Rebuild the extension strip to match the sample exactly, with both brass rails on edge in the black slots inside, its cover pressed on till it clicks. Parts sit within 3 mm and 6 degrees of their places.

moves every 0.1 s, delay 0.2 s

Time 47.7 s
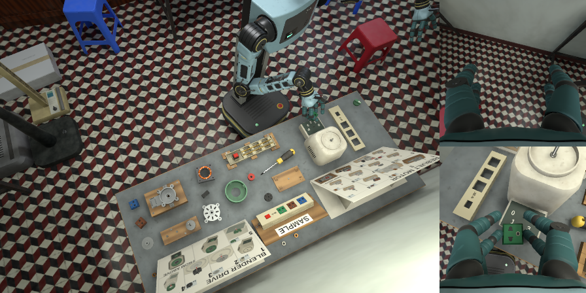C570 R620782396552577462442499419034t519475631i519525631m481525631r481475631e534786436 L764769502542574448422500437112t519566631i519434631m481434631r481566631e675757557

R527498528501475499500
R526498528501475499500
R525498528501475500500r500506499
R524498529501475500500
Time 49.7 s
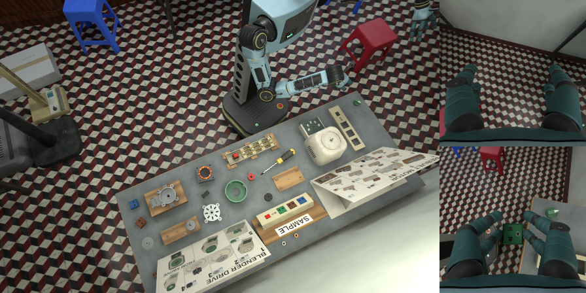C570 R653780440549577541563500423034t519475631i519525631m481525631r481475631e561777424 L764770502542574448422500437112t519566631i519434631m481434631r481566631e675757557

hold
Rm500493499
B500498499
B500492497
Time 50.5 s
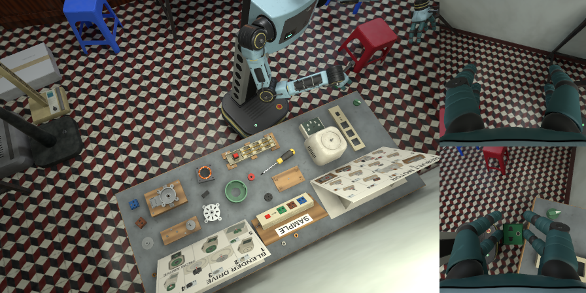C570 R650780437549577540563500422034t519475631i519525631m481525631r481475631e555777420 L761770497541574447422499438112t519566631i519434631m481434631r481566631e671757551

B501449482
B501443480
Rm500492499 B501438477
Rm500492498 B501433475
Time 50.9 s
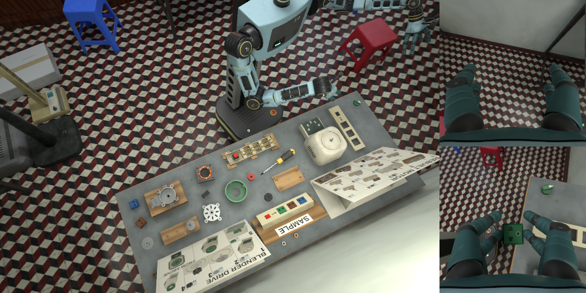C570 R628780417552577537558500419034t519475631i519525631m481525631r481475631e535777407 L743770471538574445418500442112t519566631i519434631m481434631r481566631e658757532

B501430475
B501428475
Rr500507499 B501428474
B501429474
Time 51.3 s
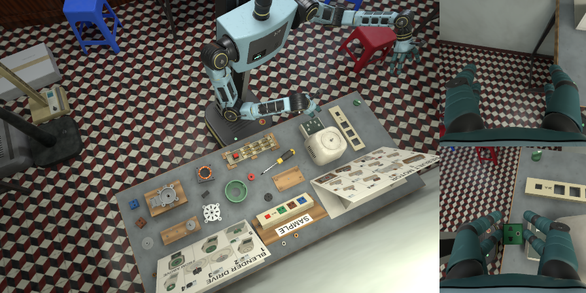C570 R600780394554577534552500415034t519475631i519525631m481525631r481475631e506777391 L718769440534574443414500448112t519566631i519434631m481434631r481566631e638757507

B501431475
B501434476
B501438478
Rr500508498 B501444480
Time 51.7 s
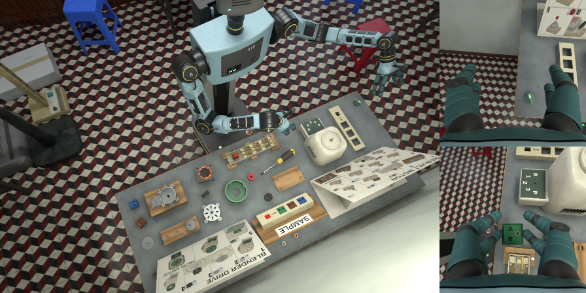C570 R573780376557577530547500411034t519475631i519525631m481525631r481474631e476777378 L694769414530574441411500454112t519566631i519434631m481434631r481566631e616757484

B501451482
B501458485
B501466488
Rr500508498 B501475491
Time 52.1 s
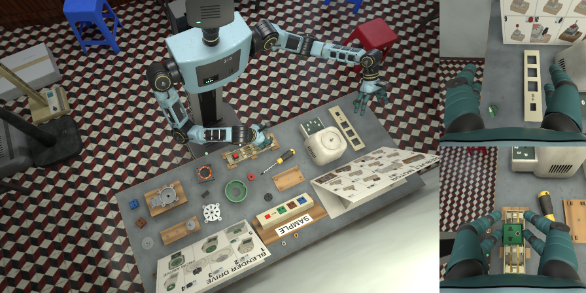C570 R548780361558577527541500409034t519475631i519525631m481525631r481475631e453777369 L671769392527574439409500459112t519566631i519434631m481434631r481566631e598757467

B501485494
B500493497
R501500501500500500500m500493498
Rr500509498
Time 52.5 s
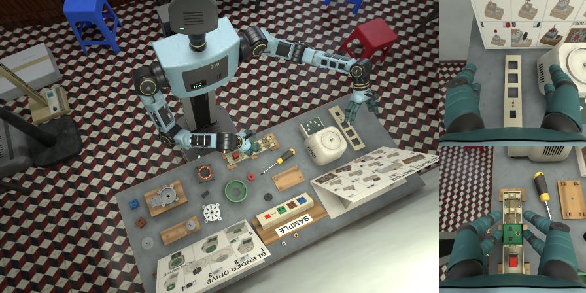C570 R538780356559577525539500408034t519475631i519525631m481525631r481475631e445777366 L661769383526574438408500461112t519566631i519434631m481434631r481566631e592757462

hold
hold
hold
hold
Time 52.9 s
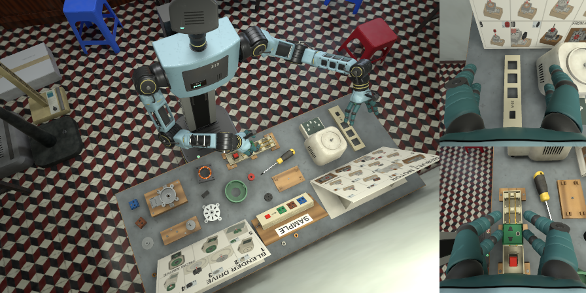C570 R538780356559577525539500408034t519475631i519525631m481525631r481475631e445777366 L662769383525574438408500462112t519566631i519434631m481434631r481566631e592757462

hold
R499511501
R499522501500499500500
R498528501
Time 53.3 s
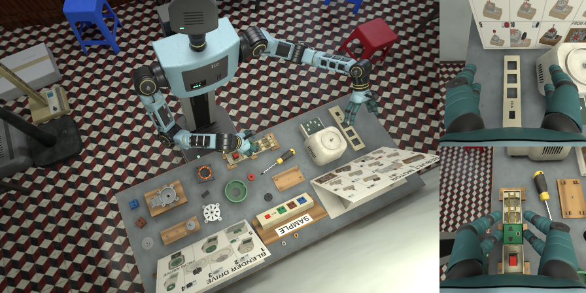C570 R538780356559577525539500408034t519475631i519525631m481525631r481475631e445777367 L662769383525574438408500462112t519566631i519434631m481434631r481566631e592757462

R498527501
R498520501499499499500
R499513501
R499507501
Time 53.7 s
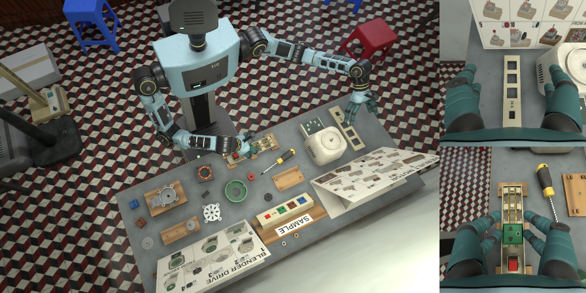C570 R538788356559577526540500408034t519475631i519525631m481525631r481475631e442779369 L662769383525574438408500462112t519566631i519434631m481434631r481566631e592757462

R499503501500500500500
hold
hold
Rm500492498
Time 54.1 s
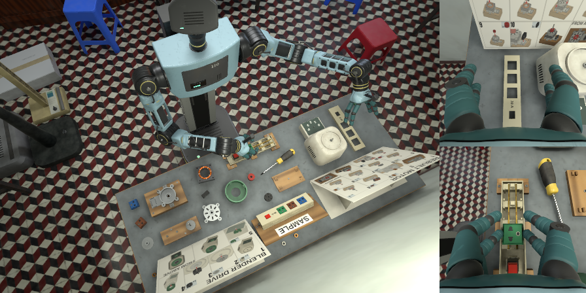C570 R538791356559577526541500409034t519475631i519525631m481525631r481475631e441779369 L662769383525574438408500462112t519566631i519434631m481434631r481566631e592757462

Rr500509497
hold
hold
Rr500508498
hold
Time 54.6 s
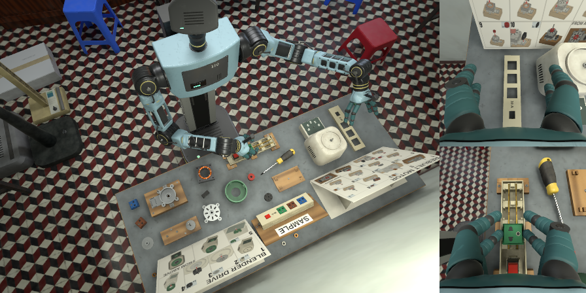C570 R538791356559577526540500409034t519475631i519525631m481525631r481476631e441779369 L662769383525574438408500462112t519566631i519434631m481434631r481566631e592757462

R498499500
Rm500491498
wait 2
R499506501
R499511501
R499514501500501500500
R498512500
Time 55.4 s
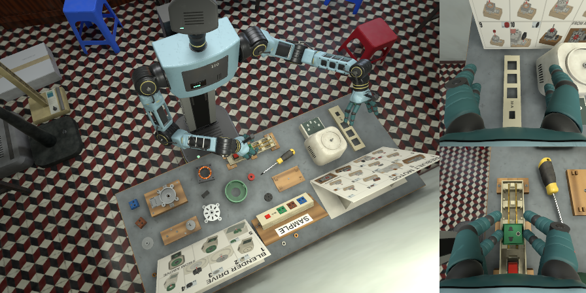C570 R538792356559577526540500409034t519475631i519525631m481525631r481475631e441780370 L662769383525574438408500462112t519566631i519434631m481434631r481566631e592757462

R498510500r500508499
R499508500
R499506501
R499504501m500491498
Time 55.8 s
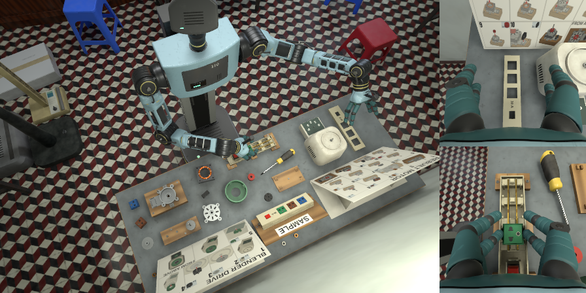C570 R538796356559577525540500408034t519475631i519525631m481525631r481475631e440780371 L662769383525574438408500462112t519566631i519434631m481434631r481566631e592757462

Rr500508498
hold
hold
hold
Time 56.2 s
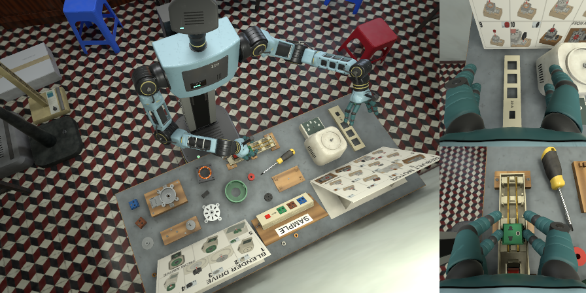C570 R538797356559577525540500408034t519475631i519525631m481525631r481475631e439781371 L662769383525574438408500462112t519566631i519434631m481434631r481566631e592757462

Rt500496500i500504500m500495499r500503499
Rt500492500i500508500m500500499r500499499
Rt500493500i500507500m500501499r500497499
Rm500502500r500497499
Rm500503500r500496499
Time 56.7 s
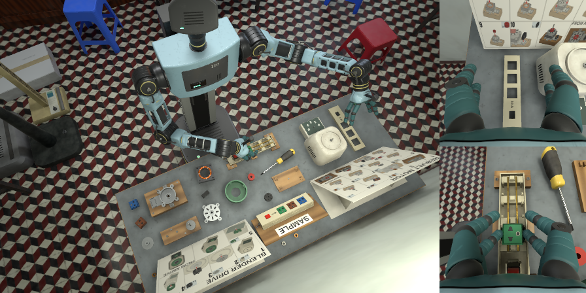C570 R538797356559577525540500408045t519469631i519530631m481526631r481473631e439781371 L662769383525574438408500462112t519566631i519434631m481434631r481566631e592757462

Rm500504500r500496500
Rm500505500r500496501
Rm500504500
hold
